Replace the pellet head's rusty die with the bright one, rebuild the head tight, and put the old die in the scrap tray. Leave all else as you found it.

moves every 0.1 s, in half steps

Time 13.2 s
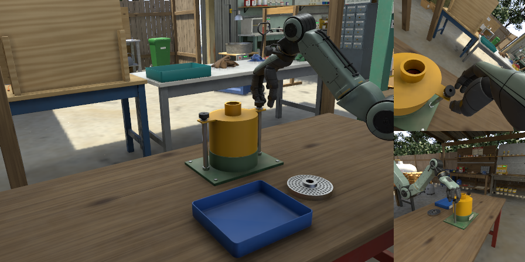C518 R560563518500600500457500590033t522529649i531581650m508581650r487549579e622559445

R489502444500500500500t497504499
R437500441t498501499
R410500463
R415502488499496498500i500487498
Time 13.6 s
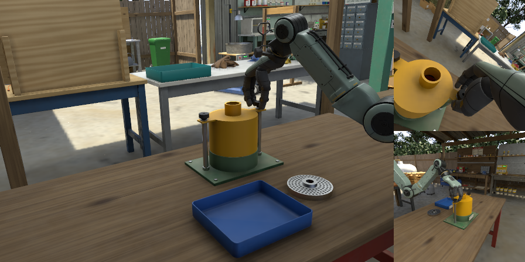C518 R548563511500600500458500591034t519532648i531582650m508585651r487549579e618559441

R447504496i499496500m501492498
R484500500i500499500m500498499
R503498505i500501500
Ri500501500
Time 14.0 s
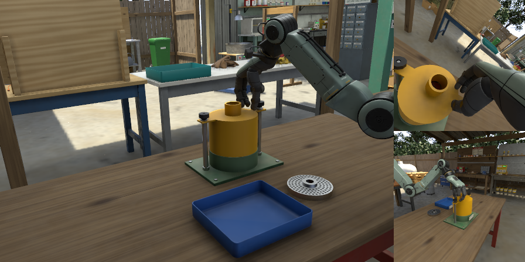C518 R544563511500600500457500590031t519531648i531581650m508581650r487549579e614556442

R502500503
R512502530
R531500559
R560500554
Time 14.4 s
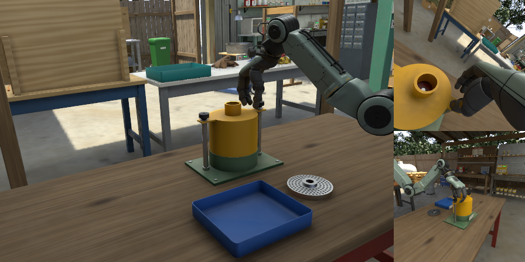C518 R548563518500600499457500590035t528528649i531581650m508581650r487549579e616556445

R584498531t497501500
R578500496t486505500
R548502467t489512499
R487502443t497504499
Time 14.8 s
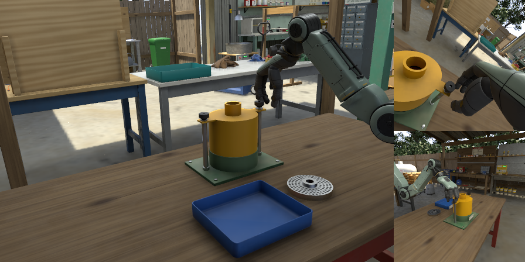C518 R561563517499600500458500591032t519530649i531581650m508581650r487549579e624561444

R435500438t500501500
R410500463
R416502494i500487498
R458502528m501492498
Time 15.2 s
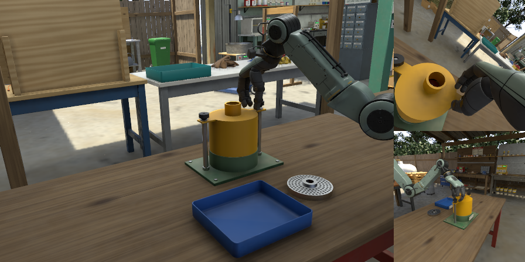C518 R545563512501600500457500590032t519531649i531581650m508582650r487549579e616557442

R512498558i500499500m500498500
R564500556i500501500
R587498532
R578500496
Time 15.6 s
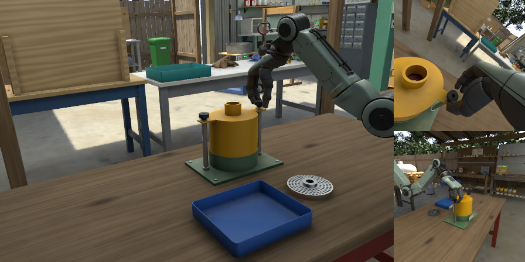C518 R555562519500600500457500590041t528521650i530581650m508581650r487549579e620557446

R545502466t489512498m500501500
R487502443t498503499
R436500439
R412502462t502499500
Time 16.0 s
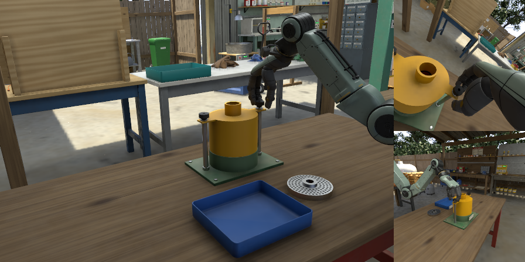C518 R555562512499600501458499591038t518532648i531592651m508585651r487549579e621560441

R420504497i500487498m501496499
R463502532i500496500m501491498
R513498559i500499500m500497499
R561498555i500501500m500499500
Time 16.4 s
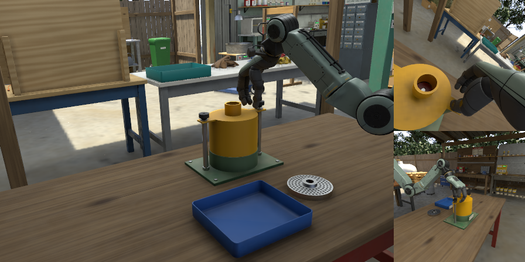C518 R548562518500600499457501590033t528528649i531580650m508581649r487549579e616555445

R584498531i500501500m500501500
R577500494
R544502464t489513498
R487502443t497503499
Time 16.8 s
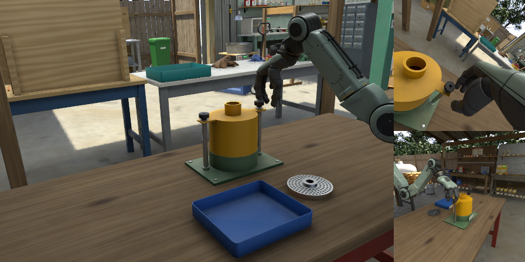C518 R561562515499600500458500591031t518531648i531581650m508582649r487549579e624561444

R442500441t500501500
R446502478
R478504517i499487499m500497500
R496502521t501499500i499493499m500493499
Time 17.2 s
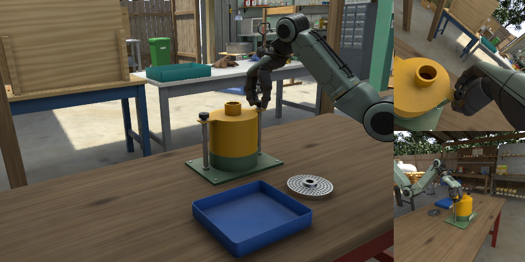C518 R553562514500600500457500590032t519531649i531581650m508582650r487549579e619559443

R500498509i500498500
R501500502i500501500m500499500
R500500500i500502500m500501500
Rt500501500i500498500m500499500
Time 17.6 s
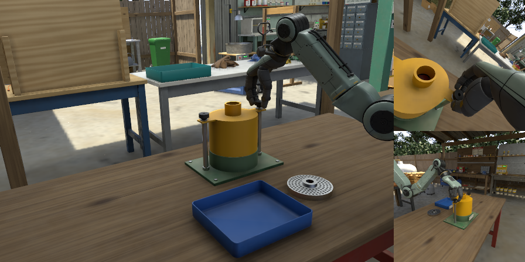C518 R553562515500600500457500590031t520531648i531580650m508581650r487549579e619558444

R500498500500498500500t500504500i500495500m500495500
R500500500500496500500m500495500
R500500500500492500500t500504500i500495500m500495500
R500500500500486500500i500499499m500499499
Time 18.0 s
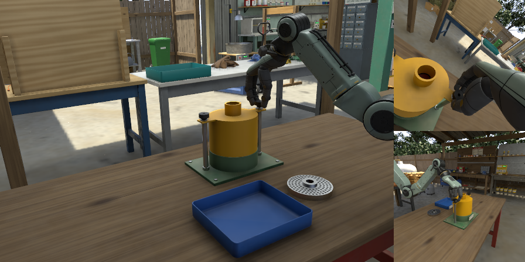C518 R553562515500600500453500588026t520532649i531576650m508577650r487549579e620558444

R500500500500474500500t501511497i499496498m500496498r500500498
R500500500500462500500t501518495i499493498m500493497r500500496
R501498502500460500500t502519495i499491498m500492497
R500498500498464501500m499491497r500500496
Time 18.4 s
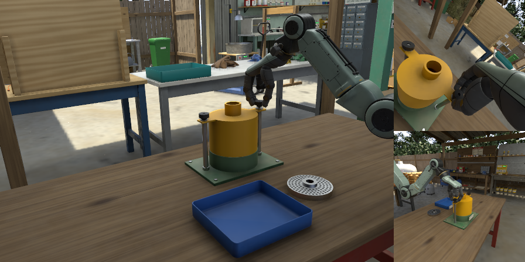C518 R553562515501600500431500572024t520534648i531576650m508577649r487549576e622558446

R500492500498472501500i498490497r500500497
R500488500500482500500r500500497
R500490500t501518495r500501497
hold
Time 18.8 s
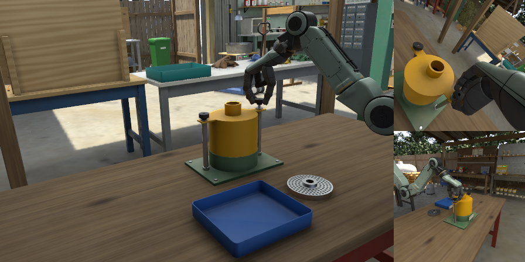C518 R553560515501600500423500564023t520534648i530576650m507577650r487549572e623557449

Rr500501497
hold
Rt502517495i499491497r500501497
R500494500t502515496i499492498m500493497
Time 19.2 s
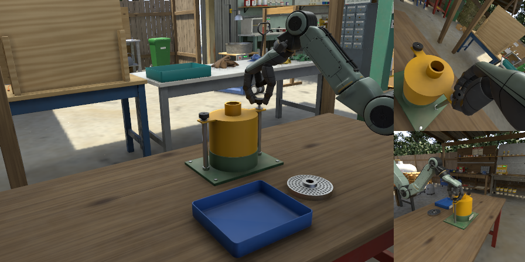C518 R553560515501600500423500564023t519534648i531576650m507577650r487550569e623557449

R500488500t502514496i499493498r500501498
R500480500t502513497m500494498r500501499
R503476501t502512497i499494498
R514480504
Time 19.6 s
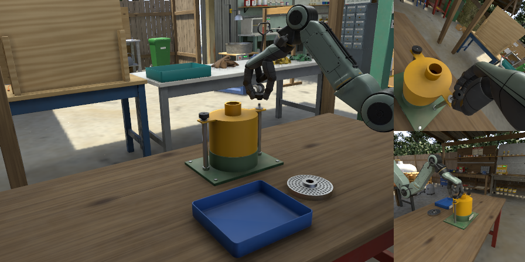C518 R553556515500600500423500564024t519534648i531576650m508577650r487551567e622556451

R530490508
R551508513t501511497m500495498
R566528516
R568554515
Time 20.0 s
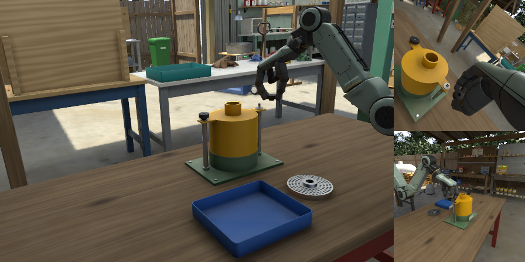C518 R565559518500600500423500564024t519534648i531576650m508577650r487551567e628558451

R562574513
R547590510
R529600507500500500500
R515604503
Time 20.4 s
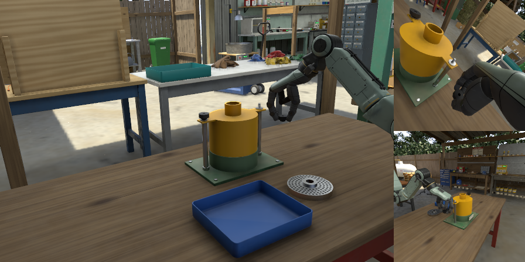C518 R574580520500600500423500564024t519534648i531576650m508577650r487551567e639567443

R505602502
R499596498
R494590497
R495572498
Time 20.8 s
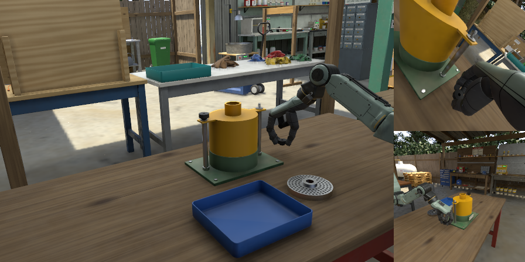C518 R574601520501600499423501564024t519534648i531576650m508577650r487551567e643571436

R497550499
R497534499
R499522498
R499510498
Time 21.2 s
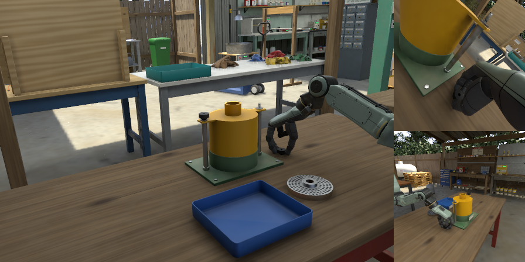C518 R574608520500600500423500564024t519534648i531576650m508577650r487551567e644572434

hold
hold
R500502500t502508498i499496499m500496499
R500504500t501503500i500499500m500499500
R500502500t500499500i500501500m500501500
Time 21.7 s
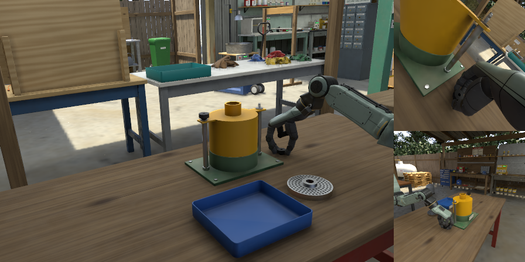C518 R574608520500600500423500564025t519533648i531576650m508577650r487551567e644572434

hold
Rt500499500i500501500m500501500
R500504500t500499500i500501500m500501500
R500502500t500497500i500503500m500503500
R500500500t500492500i500509500m500509500r500499504
R500492500t500487500i500515500m500513500r500499506
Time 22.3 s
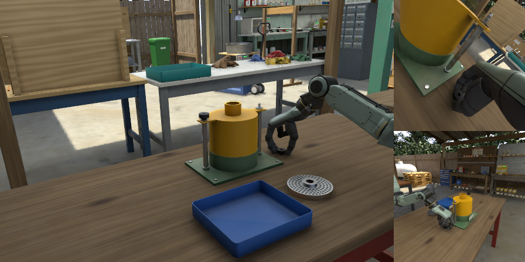C518 R574608520500600500423500564032t519530648i531580650m508582650r487551568e644572434

R500480500t501484500i500519500m500513500r500499506
R498458501500502500500t501491500i500511500r500499507
R499438503500506500500t500497500i500503500r500499506
R494420506500512500500i500498500r500498505
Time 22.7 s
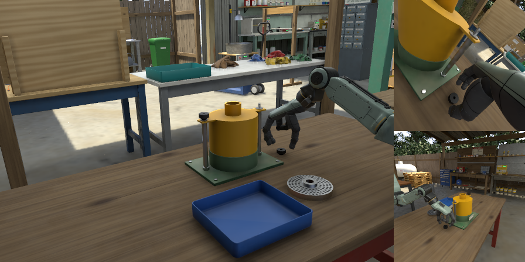C518 R574599520500600500425500566060t520516648i531596650m508594650r487549577e643571435

R489408509500518500500t500502500r500499503
R482400513500522500500
R474400515497524499500
R464404513497526499500
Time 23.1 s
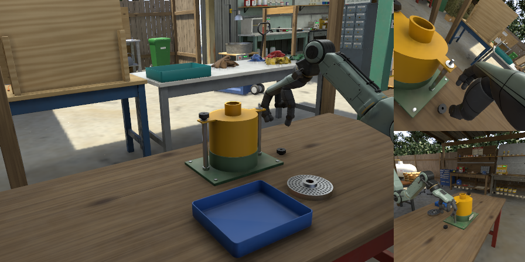C518 R571580522500600500434499575058t519518648i531594650m508594650r487548579e635566443

R454408512499528498500
R445412508502528499500
R436416501502530499500
R429428492500530500500
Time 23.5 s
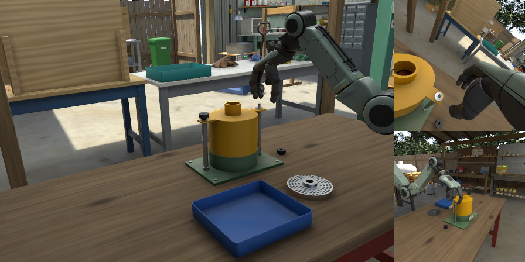C518 R558558524500600500455500589058t519518648i531594650m508594650r487548580e620555450

R421438482500530500500
R414450470502532499500
R411462460502532499500
R412476449500530500500
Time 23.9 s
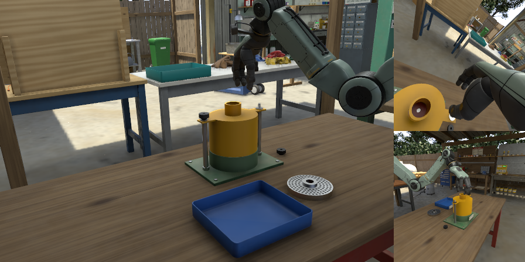C518 R539546518500600500479500598058t519518648i531594650m508595650r487548580e603543449

R415488442500528500500
R419498438500528500500
R422506434500526500500
R427514431503524501500
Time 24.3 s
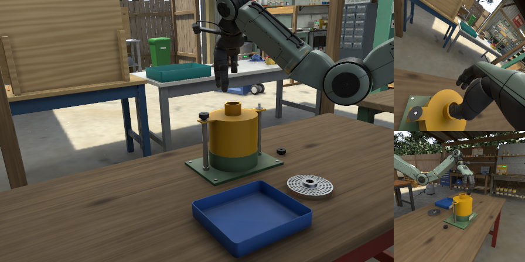C518 R521546504500600499501501600057t520518648i531594650m508595650r487548580e589534440

R434522432503522501500
R445526439500518500500
R459526452498512501500
R476524470498506501500
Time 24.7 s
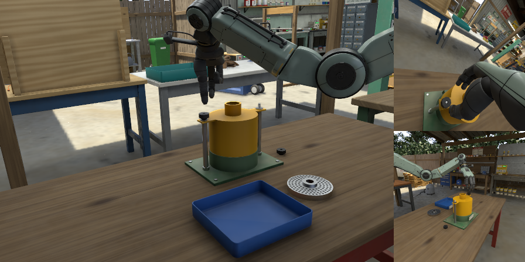C518 R508551491500600500515500599057t520518648i531594650m508594650r487548580e582528432

R489518488500504500500
R495510496
hold
hold
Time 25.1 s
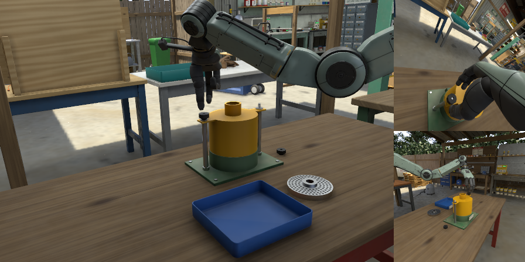C518 R507554489501600500517500599057t520518648i531594650m508595650r487548580e581527431

hold
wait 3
R500504500t500503500i500497500m500497500
R500510500t500505500i500495500m500495500
R500520500
